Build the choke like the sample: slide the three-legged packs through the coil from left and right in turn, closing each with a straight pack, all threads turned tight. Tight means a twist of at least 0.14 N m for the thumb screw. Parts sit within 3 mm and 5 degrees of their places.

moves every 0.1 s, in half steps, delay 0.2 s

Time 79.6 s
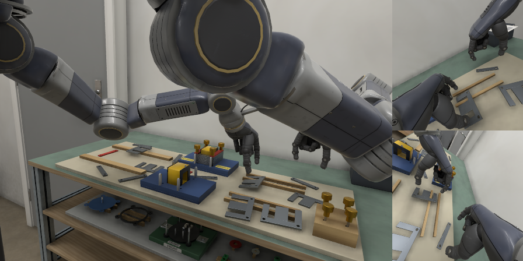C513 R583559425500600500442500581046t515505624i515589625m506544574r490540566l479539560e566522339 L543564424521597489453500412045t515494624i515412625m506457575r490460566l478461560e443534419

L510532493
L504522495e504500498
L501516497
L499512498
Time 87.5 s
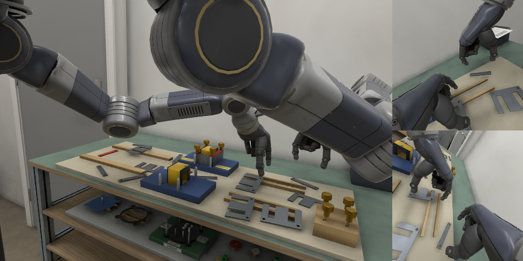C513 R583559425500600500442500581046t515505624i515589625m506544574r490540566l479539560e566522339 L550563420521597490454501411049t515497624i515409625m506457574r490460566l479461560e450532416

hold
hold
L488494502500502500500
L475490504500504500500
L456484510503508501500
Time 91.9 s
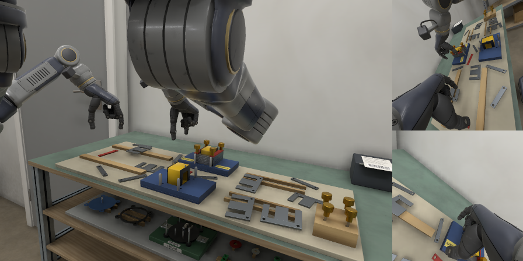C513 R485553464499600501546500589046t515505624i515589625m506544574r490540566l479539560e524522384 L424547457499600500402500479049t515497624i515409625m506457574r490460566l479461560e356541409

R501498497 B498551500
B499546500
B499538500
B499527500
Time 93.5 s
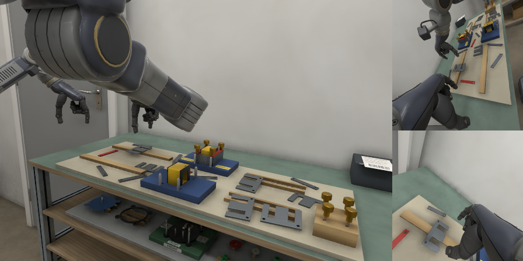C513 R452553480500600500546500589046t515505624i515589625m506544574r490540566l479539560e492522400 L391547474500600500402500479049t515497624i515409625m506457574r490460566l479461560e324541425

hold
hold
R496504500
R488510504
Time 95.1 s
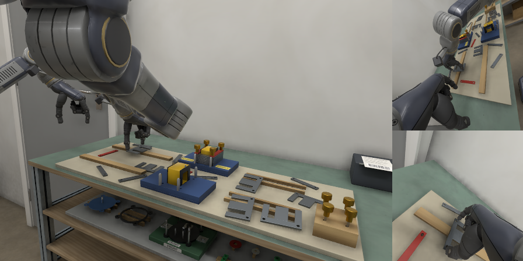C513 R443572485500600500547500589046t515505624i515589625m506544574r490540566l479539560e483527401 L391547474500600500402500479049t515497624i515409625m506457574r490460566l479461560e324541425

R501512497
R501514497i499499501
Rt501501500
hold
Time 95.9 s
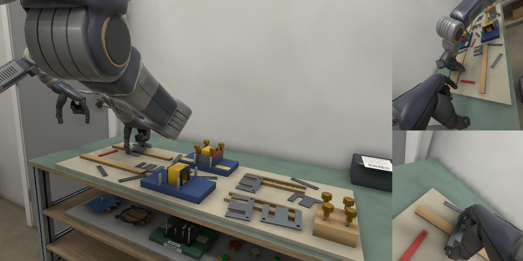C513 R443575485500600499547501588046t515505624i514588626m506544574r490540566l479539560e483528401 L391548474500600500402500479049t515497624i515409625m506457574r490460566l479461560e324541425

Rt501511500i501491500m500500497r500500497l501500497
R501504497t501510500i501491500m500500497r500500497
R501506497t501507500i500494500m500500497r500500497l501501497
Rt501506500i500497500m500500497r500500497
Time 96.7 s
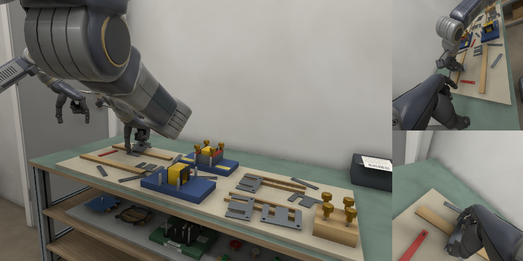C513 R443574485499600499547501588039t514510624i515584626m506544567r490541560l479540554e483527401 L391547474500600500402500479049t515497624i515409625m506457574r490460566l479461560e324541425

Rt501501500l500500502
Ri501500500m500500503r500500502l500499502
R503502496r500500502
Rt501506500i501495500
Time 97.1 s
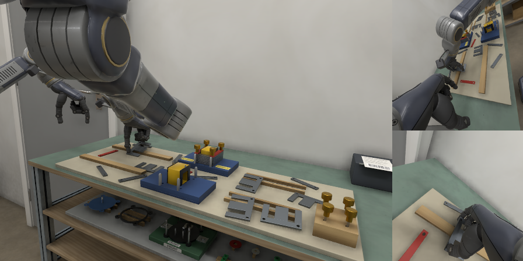C513 R443574485499600499547501589040t514510624i515585626m506544570r490541562l479540556e483527401 L391547474500600500402500479049t515497624i515409625m506457574r490460566l479461560e324541425

Rt501513499i501487499m500500499r500500499l500501499
Rt501521498i501480498m500500497r500500497l501501498
R501502497t501522497l501501498
Rt502523496i501481497m500500497r500500497l501501498
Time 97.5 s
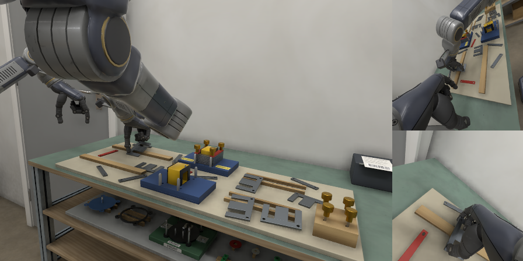C513 R443574485500600499547501588037t515511624i516581625m506544571r490541563l478540556e483528401 L391547474500600500402500479049t515497624i515409625m506457574r490460566l479461560e324541425

Rt502523496i501483497m500500497r499500497l500500498
R501506497t502523496i501484497m500500497l500500498
R500506496m500500497r500501498l500500498
R502502495
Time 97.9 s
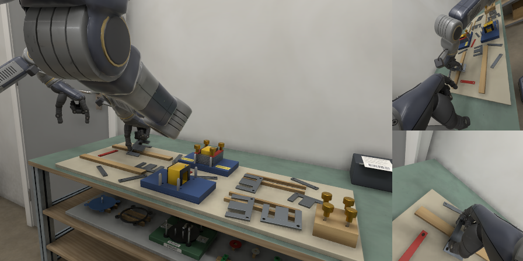C513 R443573485499600499547501588025t514518624i516571624m506544566r490541559l479540554e483527401 L391547474500600500402500479049t515497624i515409625m506457574r490460566l479461560e324541425

R502494495t502514498i500492499m500501498r500501499l500501499
R508490485
R519488463t501514497i501488498m500501500r499501499
R531486436t501512498i502486497
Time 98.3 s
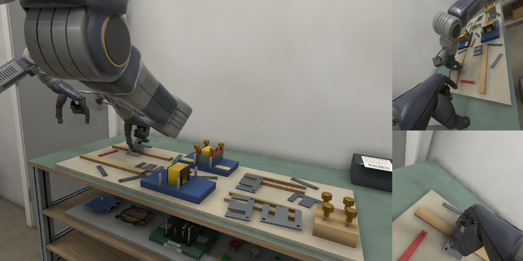C513 R443571484499600499546501589015t515526623i516568624m506544563r490542557l478541552e483527401 L391548474500600500402500479049t515497624i515409625m506457574r490460566l479461560e324541425

R543484411t500511498i502485497e564528450
R551486396t499511497i502487496e569530438
R554488388t498510497i501489497e563534428
R552498384497500499500t498508498i501491497r500501499l500500499e556538418
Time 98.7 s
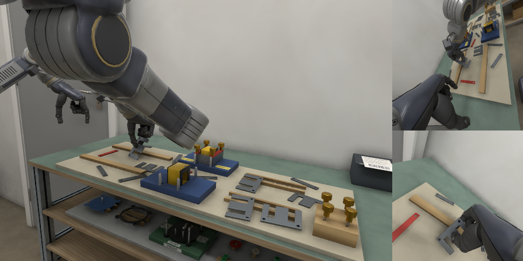C513 R451567470500600501546499589000t517536622i517558622m506545563r490542557l478542552e493531394 L391547474500600500402500479049t515497624i515409625m506457574r490460566l479461560e324541425

R553498386i501489496e550534410
R554496388t500506499i501490497m500500499e546530403
R554498388t502509497i501495499e540526397
R549500397t503510497i501494499e531522397
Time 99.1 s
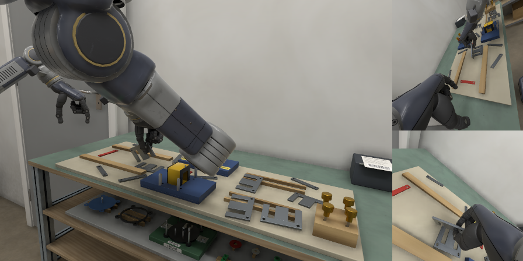C513 R462565446500600501547499589000t515542621i517551620m506545563r490543556l478542551e506538376 L391547474500600500402500479049t515497624i515409625m506457574r490460566l479461560e324541425

R543502414t503510497i501493498e523514406
R532502437t502510497i501492497
R520502457t502511496i501490496
R510502476
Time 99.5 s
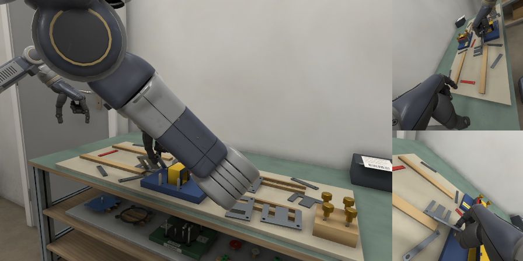C513 R472566426500600501547499588000t515544621i517552622m506545562r490543556l478542551e513543354 L391547474500600500402500479049t515497624i515409625m506457574r490460566l479461560e324541425

L499500498
Rt504512495
R501500497
hold
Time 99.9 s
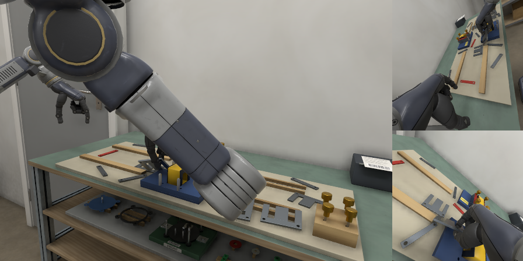C513 R474566422500600500546500589000t513543622i517552623m506545562r490543556l478542551e514544347 L391547474500600500402500479049t515497624i515409625m506457574r490460566l479461560e324541425

Rt503508497i501493497m500500501r500500501l500500501
Rt502489502i499510502m500500502r500499502l500500503
Rt502468503i498530503m500499507r500499505l501498507
Rt501462502i497536502m500499510r500498505l501498504
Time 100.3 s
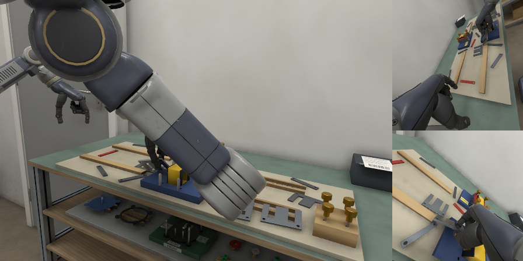C513 R474566422500600500547500589000t513543622i517553623m506545563r490543556l478542551e514544347 L391547474500600500402500479049t515497624i515409625m506457574r490460566l479461560e324541424

Ri499531499l501499503
Ri500513499m500500505r500500502l500500502
Ri501503500r500500502
Ri500498501r500500502l500500502
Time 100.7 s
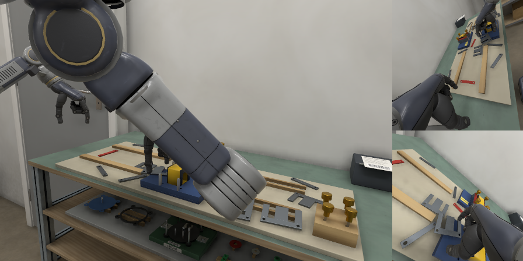C513 R474566422500600500547500588047t515506624i514591625m506544573r490541562l478540557e514544347 L391547474500600500402500479049t515497624i515409625m506457574r490460566l479461560e324541424

Rr500500502l501500501
Ri500499500r500500502l501500501
hold
Rr500499501
R501496497r500499501
R501492497
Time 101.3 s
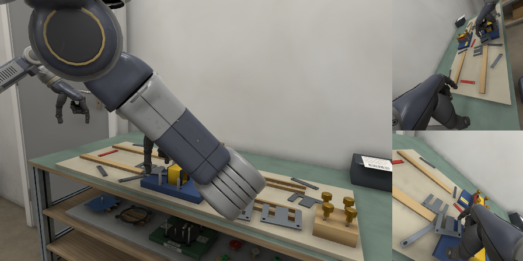C513 R474566422500600500547500588049t515503624i515590625m506544574r490541565l479540559e514544347 L391547474500600500402500479049t515497624i515409625m506457574r490460566l479461560e324541424

R499484498
R499474498
R499472498
R501480497
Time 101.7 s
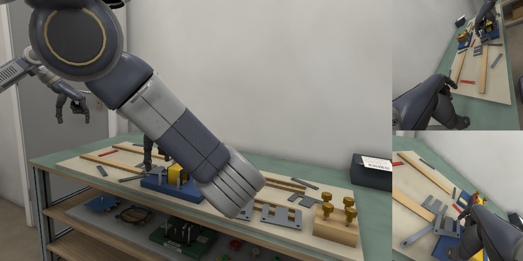C513 R474564422500600500547500588049t515503624i515590625m506544574r490540566l479540559e514544348 L391547474500600500402500479049t515497624i515409625m506457574r490460566l479461560e324541424

R501490497
hold
hold
hold
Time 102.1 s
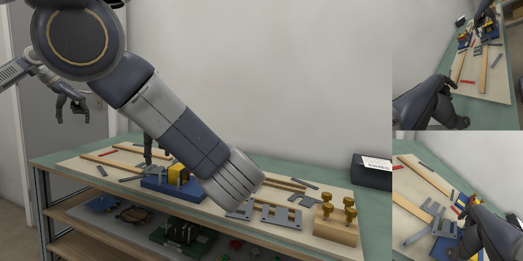C513 R474560422500600500547500589049t515503624i515590625m506544574r490540566l479540559e515543350 L391547474500600500402500479049t515497624i515409625m506457574r490460566l479461560e324541424

hold
R499500498
hold
R499500498
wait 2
R507494496500496500500t500505500i500496500
R519488492500492500500t501510501i501492501m500500498r500500498l500500498
R535484486500482500500t500501500i500499500m500500501r500500501l500499500
R550480480500472500500m500500501r500500501e529476426
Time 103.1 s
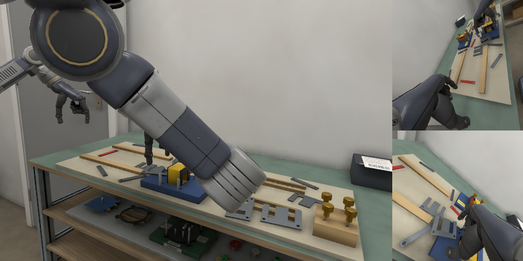C513 R475559422500600500545500589045t515506624i515588625m506544574r490540566l479540559e515543350 L391548474500600500402500479049t515497624i515409625m506457574r490460566l479461560e324541424

R570476474500464500500r500500501e527468402
R584476471500456500500t500498500e519464390
R590478468500452500500
R591480467500452500500
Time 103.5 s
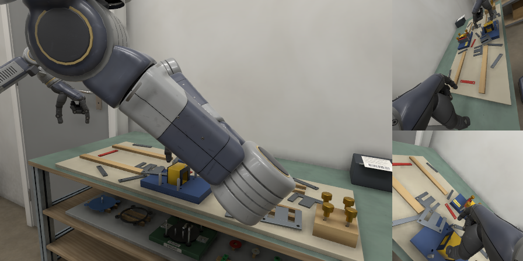C513 R488555417500600499523501597045t515506624i515588625m506544574r490540566l478539559e520538334 L391547474500600500402500479049t515497624i515409625m506457574r490460566l479461560e324541424

R590480468500450500500
R586480470500452500500
R574484474500458500500
R558488478500466500500
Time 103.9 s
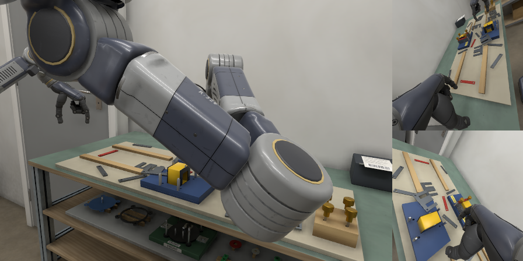C513 R509550411500600500486500599046t515505624i515588625m506544574r490540566l478539559e521530315 L391547474500600500402500479049t515497624i515409625m506457574r490460566l479461560e324541425

R539492484500476500500
R522494490500486500500
hold
hold
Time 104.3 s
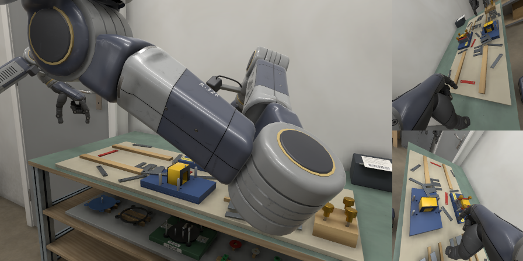C513 R521548407500600501464499593046t515505624i515588625m506544574r490540566l478539559e522526313 L392547474500600500402500479049t515497624i515409625m506457574r490460566l479461560e324541425

hold
R499500498
R499500498500498500500 L500500500
R492502502500494500500 L509502504500502500500t500494500i500506500r500500499l500500499
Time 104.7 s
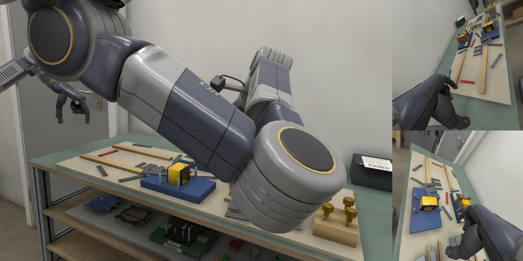C513 R521548406500600500463500593046t515505624i515588625m506544574r490540566l478539559e523526313 L391547474500600500402500479049t515497624i515409625m506457574r490460566l479461560e324541425

R481502508500488500500 L523504508500504500500t500498500i500503500l500499500
R466506516500480500500 L543510520500510500500t500493500i500507500m500500499l500500499
R450510525500470500500e514494535 L564514531500514500500t500501500i500499500m499500500l500500501
R434514533500458500500e518492551 L586520543500518500500r500500501
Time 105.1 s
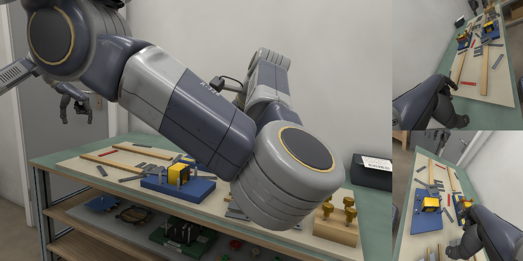C513 R519548408500600500457500590046t515505624i515588625m506544574r490540566l478539559e523526314 L395548475500600500402500481044t515494624i515413625m506457574r490460566l478461559e326540426

R421514540500450500500e518496568 L601524550502522499500m500500501
R416516542500448500500e516498577 L610526553502524499500
R413516542500446500500e512496586 L611526554502524499500
R416516542500446500500e507496594 L611524554501524497500
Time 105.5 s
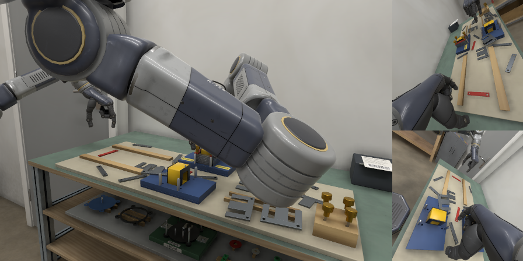C513 R503552416500600500429500571046t515505624i515588625m506544574r490540566l478539559e527525325 L415553486499600499400499497045t515494624i515412625m506457574r490460566l478461560e336535440

R418514541500448500500e501494595 L607522552501524497500
R429512533500456500500e496494582 L591520544502520499500
R443510526501466502500e492494566 L573516536502516499500
R461506516503476501500 L549508524504512498500
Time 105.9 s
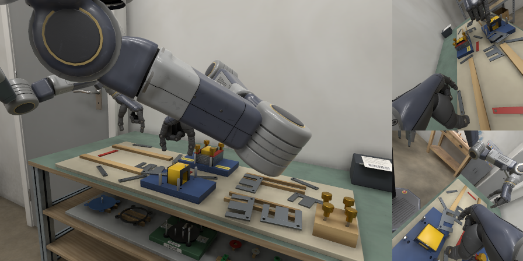C513 R485555426500600499407501537046t515505624i515588625m506544574r490540566l478539559e528524346 L440559498499600499401499515045t515494624i515412625m506457575r490460566l478461560e357526454

R475502509502486499500 L529504512504506498500
R488500504500494500500 L511500503502502499500
L502498499
hold
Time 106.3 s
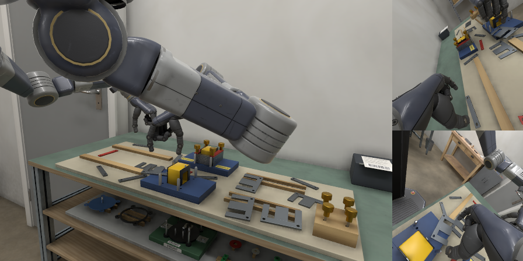C513 R478557429500600500402500521046t515505624i515588625m506544574r490540566l478539559e527523356 L450562503500600500403500523045t515494624i515412625m506457575r490460566l478461560e372520457

hold
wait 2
L496498500
hold
L496498497
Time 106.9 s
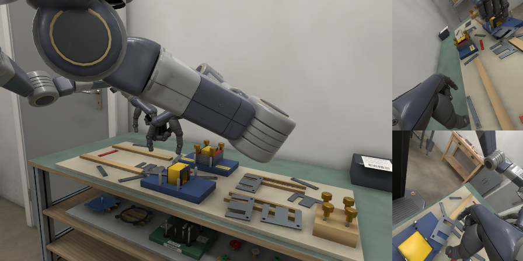C513 R478557430500600500402500521046t515505624i515588625m506544574r490540566l478539559e527523357 L450561503500600500403500523045t515494624i515412625m506457575r490460566l478461560e372520458

hold
hold
R506498494500504500500
R517496489500512500500
